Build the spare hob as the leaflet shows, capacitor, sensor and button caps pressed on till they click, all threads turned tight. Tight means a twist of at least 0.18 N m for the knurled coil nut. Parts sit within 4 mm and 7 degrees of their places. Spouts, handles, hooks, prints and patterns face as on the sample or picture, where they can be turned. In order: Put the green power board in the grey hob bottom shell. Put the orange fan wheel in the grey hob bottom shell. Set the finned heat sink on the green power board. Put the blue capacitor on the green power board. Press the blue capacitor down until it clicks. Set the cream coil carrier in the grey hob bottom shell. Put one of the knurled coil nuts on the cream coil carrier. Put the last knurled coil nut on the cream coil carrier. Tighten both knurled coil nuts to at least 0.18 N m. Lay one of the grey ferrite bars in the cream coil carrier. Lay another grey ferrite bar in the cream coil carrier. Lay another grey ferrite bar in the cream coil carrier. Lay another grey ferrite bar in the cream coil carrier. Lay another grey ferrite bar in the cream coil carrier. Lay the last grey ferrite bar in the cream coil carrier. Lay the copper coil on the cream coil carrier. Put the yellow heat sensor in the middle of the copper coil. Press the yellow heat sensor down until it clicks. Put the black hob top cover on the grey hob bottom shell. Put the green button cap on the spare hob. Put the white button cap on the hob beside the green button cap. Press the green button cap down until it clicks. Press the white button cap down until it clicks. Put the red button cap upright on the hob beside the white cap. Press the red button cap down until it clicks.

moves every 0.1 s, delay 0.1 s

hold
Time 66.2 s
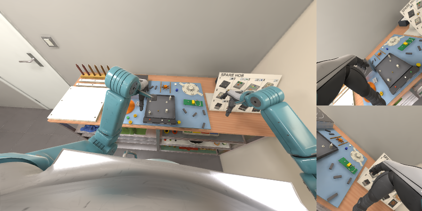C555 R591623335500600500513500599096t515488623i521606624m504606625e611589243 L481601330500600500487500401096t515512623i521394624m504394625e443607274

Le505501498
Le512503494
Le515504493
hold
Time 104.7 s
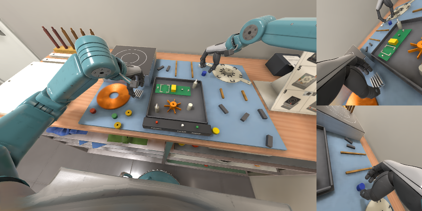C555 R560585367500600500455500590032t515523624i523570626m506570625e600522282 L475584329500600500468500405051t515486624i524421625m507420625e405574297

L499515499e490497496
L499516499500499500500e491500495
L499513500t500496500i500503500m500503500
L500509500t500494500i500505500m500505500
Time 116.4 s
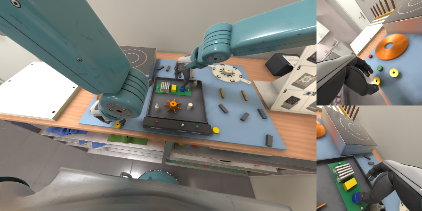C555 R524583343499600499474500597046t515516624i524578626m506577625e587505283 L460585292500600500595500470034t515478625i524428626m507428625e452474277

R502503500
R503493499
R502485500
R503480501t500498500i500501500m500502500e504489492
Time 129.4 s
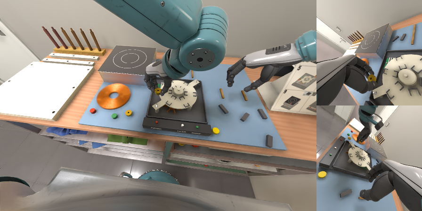C555 R569565315500600500420499561035t515522625i524572625m506572625e628524243 L501571317499600499574500432017t515469624i524436625m506436625e454493296

R540500494500515499500 L547502529500513499500e524539515
R530499495500512500500 L548503528500513499500e527540510
R520499496500508500500e502506491 L547505528501512499500e531541505
R509500499 L546508527501512499500e534540499
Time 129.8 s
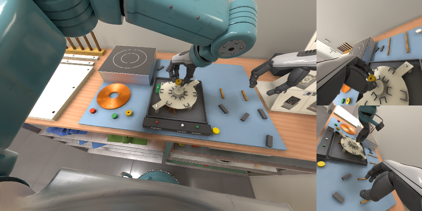C555 R585565312500600500436499577035t515522625i524572625m506572625e631529231 L521571329500600499560499420017t515469624i524436625m506436625e465509303

R503500500 L543508525501512499500e533537494
L533507519501510500500
L522506512502507500500
L512502506
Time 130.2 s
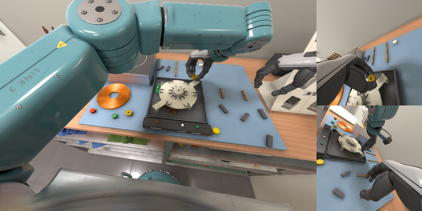C555 R588564311500600500438500579035t515522625i524572625m506572625e632530229 L537574339499600498548499412017t515469624i524436625m506436625e478524300

L504501502501501499500
hold
hold
hold
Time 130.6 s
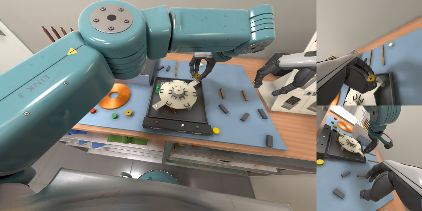C555 R588564312500600500438500579035t515522625i524572625m506572625e632530229 L540575340499600500545500411017t515469624i524436625m506436625e481525299

hold
L501499500
Lt501485496
hold
hold
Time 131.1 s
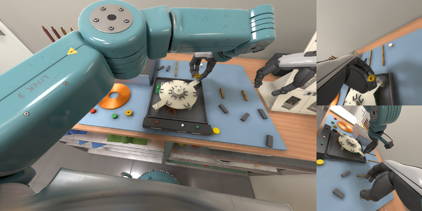C555 R588564312500600500438500579035t515522625i524572625m506572625e632530229 L540575340500600500545500411017t515469624i524437625m506436625e481525299

L501501499
L502502498
L502503498
L501503499
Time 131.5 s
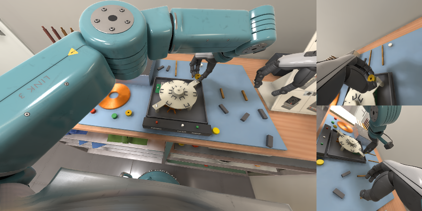C555 R588564312500600500438500579035t515522625i524572625m506572625e632530229 L541575340500600500545500411018t515469624i524437625m506436625e481525298

L500502500
L500502500
L500504500
L500506500
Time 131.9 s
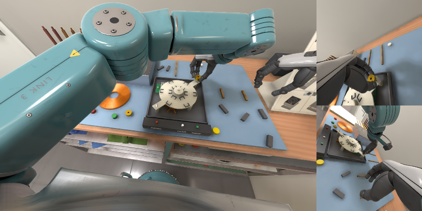C555 R588564312500600500438500579035t515522625i524572625m506572625e632530229 L541576340500600500545500411018t515469624i524437625m506436625e482526298

L500507500e498509502
L500506500e498509502
Lt501484495i499509498e499505501
hold
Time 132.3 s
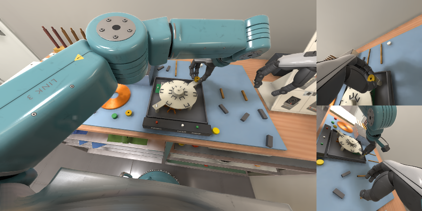C555 R588565312500600500438500579035t515522625i524572625m506572625e632530229 L541579340500600500545500411018t515469624i524437625m506436625e481529299

hold
Lt500488496i499507498m500505498
L501499499t500496499i499502499m500502499
Lt500501500i500499500m500499500
Lt500502500i500499500m500499500
Lt500502500i500499500m500499500
L500499500t500503500i500498500m500498500
L500497500t500507500i500495500m500495500
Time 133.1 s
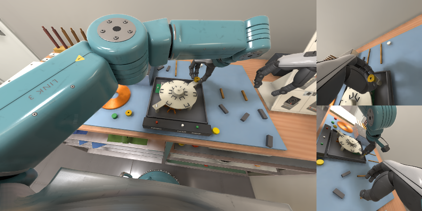C555 R588564312500600500438500579035t515522625i524572625m506572625e632530229 L541579340500600500545500411022t514470624i524434626m506433625e482529299

L500494500t501506500i500495499m500494500
L500492500i500497500
L499490500m501499500
L493492497500499500500t500502500i500499500
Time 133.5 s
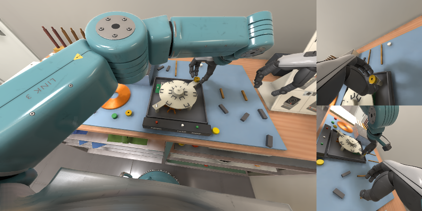C555 R588564312500600500438500579035t515522625i524572625m506572625e632530229 L541577340500600500545500411033t515477624i524429625m506427625e482528299

L485495494500498500500
L473497488500496500500
L463496482500494500500
L456496479500493500500e460490517
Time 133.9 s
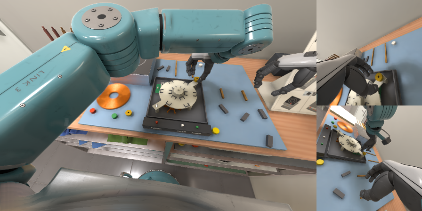C555 R588565312500600500438500579035t515522625i524572625m506572625e632530229 L535574337500600500548500412035t515478624i524429625m507428625e475526303

L454497478499493500500e458484513
L453498477499493500500e461479508
L452498477499493501500e463471502
L452499477499493501500e465466496
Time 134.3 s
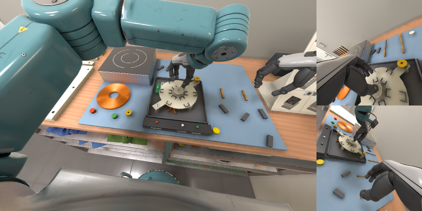C555 R588564311500600500438500579035t515522625i524572625m506572625e632530229 L516573328501600501556500417035t515478624i524428625m507428625e457519309

L452502477499492501500e468465492
L453506478499492500500e469471491
L453509478499492500500e469483494
L454512478499492501500e473485493
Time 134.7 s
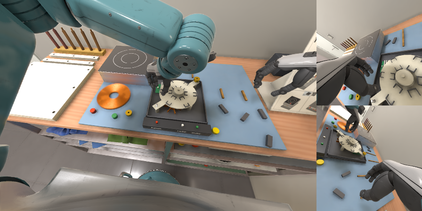C555 R588565312500600500438500579035t515522625i524572625m506572625e632530229 L496574318501600501564500423035t515478624i524428625m507428625e443506306

L455516478499492501500e475490494
L458519480499492501500
L462520482499493500500
L472517486499495500500
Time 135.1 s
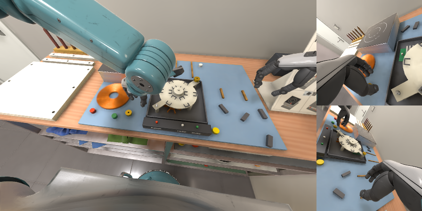C555 R588564312500600500438500579035t515522625i524572625m506572625e632530229 L477580309501600500572500431035t515478624i524428625m507428625e431502304

L483511491500497501500
L493505496
L497502499
hold
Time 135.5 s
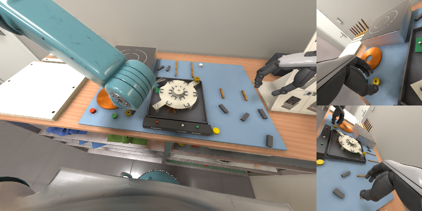C555 R588564312500600500438500579035t515522625i524572625m506572625e632530229 L469585305500600500576500435035t515478624i524428625m507428625e426505305

hold
L500507500
L500514500
L500516500
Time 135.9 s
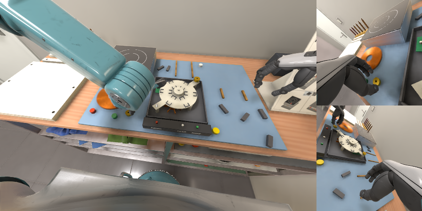C555 R588564312500600500438500579035t515522625i524572625m506572625e632530229 L468586305500600500576500435035t515478624i524428625m507428625e427506305

L500514500t500497500i500503500m500502500
L500509500t500495500i500505500m500505500
Lt500495500
Lt500495500i500505500m500505500
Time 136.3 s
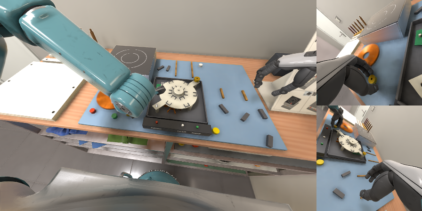C555 R588564312500600500438500579035t515522625i524572625m506572625e632530229 L468592305500600500576500435031t515476624i524431625m507430625e428509307

Lt500496500i500505500m500505500
Lt500496500i500505500m500505500
Lt500498500i500505500m500505500
Li499501500m499500500
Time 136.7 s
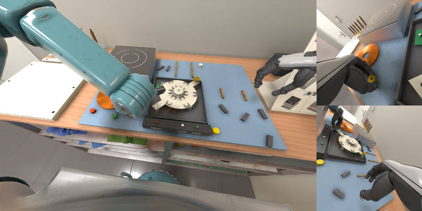C555 R588564312500600500438500579035t515522625i524572625m506572625e632530229 L468592305500600500576500435021t515472625i524436626m507436625e428509307

Lt501492498i499503499m499502499
Lt501486496i499505498m500504498
R497500502500498500500 L500497500t502483495i499507497m500507497
R492500504500494500500 L500493500t501485495i499508497
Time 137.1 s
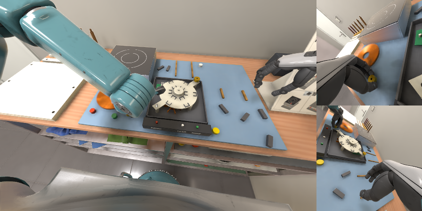C555 R588564312500600500438500579035t515522625i524572625m506572625e632530229 L468592305500600500576500435019t515471624i524437626m506436625e428509307

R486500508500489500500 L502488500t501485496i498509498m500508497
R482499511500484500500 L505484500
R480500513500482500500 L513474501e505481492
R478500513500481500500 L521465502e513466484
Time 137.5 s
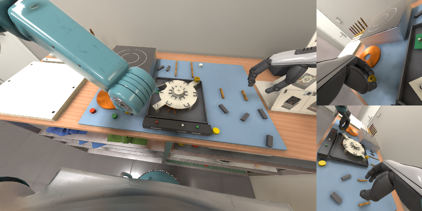C555 R582564315500600500427500568035t515522625i524572625m506572625e630527236 L469587305500600500576500435018t515470624i524437626m507437625e428507306

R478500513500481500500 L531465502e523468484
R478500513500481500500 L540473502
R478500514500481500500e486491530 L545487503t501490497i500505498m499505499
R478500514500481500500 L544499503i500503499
